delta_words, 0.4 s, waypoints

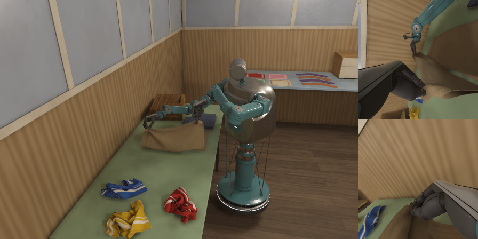R -258 867 1706, -15 42 -89, -99 0 16, 0, tips 15 36 125, 22 49 125, 5 49 124. L 96 765 1627, -15 86 -48, 95 0 -30, 0, tips 14 -36 125, 21 -49 125, 4 -51 126. Base. Camera 1040, -1 43 90, 100 3 0

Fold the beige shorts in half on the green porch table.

R right 4 down 16 away 18 tipnear 1t505540479i495474485m500490494 L right 7 down 27 away 32t506459479i497525486m501514492 B500500500
